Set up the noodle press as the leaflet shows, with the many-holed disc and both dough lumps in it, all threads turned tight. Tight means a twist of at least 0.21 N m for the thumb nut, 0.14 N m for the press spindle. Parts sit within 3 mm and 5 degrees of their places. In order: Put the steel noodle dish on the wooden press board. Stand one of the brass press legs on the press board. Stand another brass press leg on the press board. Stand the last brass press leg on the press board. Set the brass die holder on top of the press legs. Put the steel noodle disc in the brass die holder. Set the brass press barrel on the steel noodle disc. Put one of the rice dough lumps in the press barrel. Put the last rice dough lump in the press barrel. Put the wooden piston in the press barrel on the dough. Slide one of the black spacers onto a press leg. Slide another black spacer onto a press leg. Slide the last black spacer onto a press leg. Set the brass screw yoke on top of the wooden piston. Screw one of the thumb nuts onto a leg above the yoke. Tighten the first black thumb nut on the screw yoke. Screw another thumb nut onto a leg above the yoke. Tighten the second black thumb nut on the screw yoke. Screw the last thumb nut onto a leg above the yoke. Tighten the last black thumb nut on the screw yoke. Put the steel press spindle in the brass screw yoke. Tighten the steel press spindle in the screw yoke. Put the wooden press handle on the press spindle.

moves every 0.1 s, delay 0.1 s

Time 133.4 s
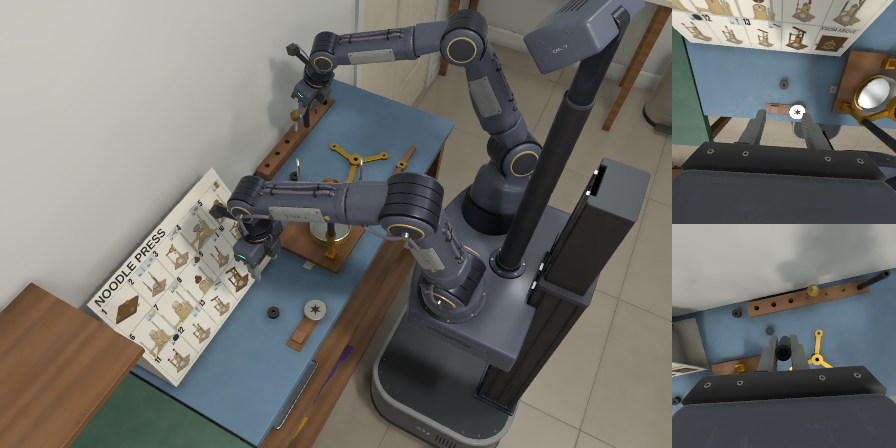C554 R475760534473594520559500581017e566685506 L457764416500600500549500587052e527680391

R498472450500496500500
R497472450500496500500
R498473451500497500500
R498474450499497500500
R498478453499497500500
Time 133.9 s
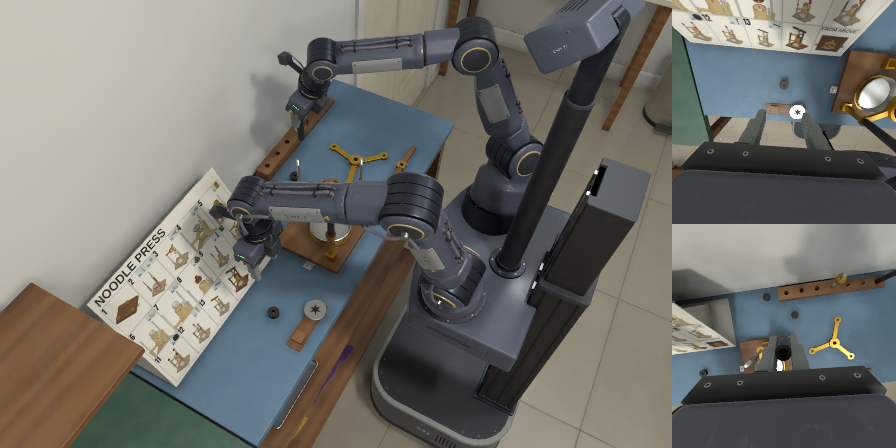C554 R473746508471594519553499585017e569683495 L457764416500600500549500587052e527680391

R498483460500497500500
R499489471500497501500
R500494481
R501497491
hold
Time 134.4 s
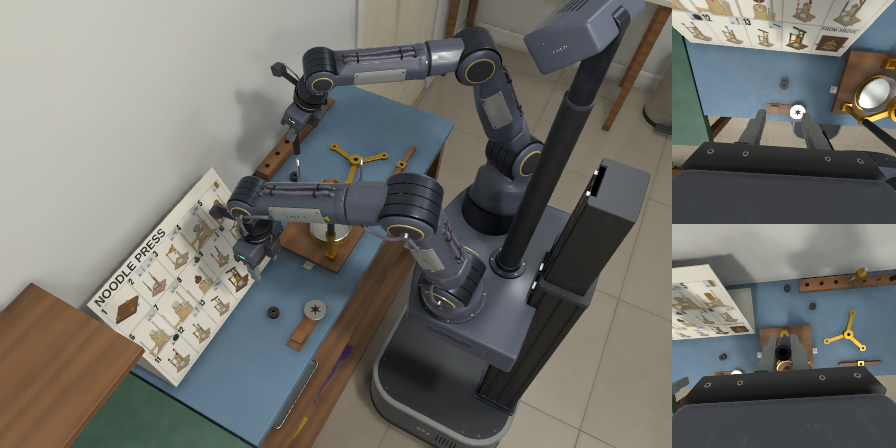C554 R472738489470594517549500587016e568683489 L457764416500600500549500587052e527680391

hold
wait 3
R502499502
hold
hold
hold
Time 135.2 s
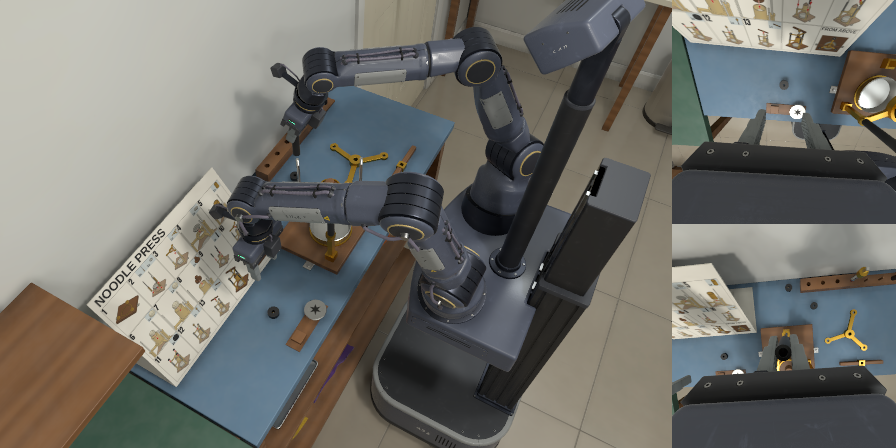C554 R472738489470594517549500587016e568683488 L457764416500600500549500587052e527680391

R502502500
R502504500
R502508500
R502510500500500500500
R502511501
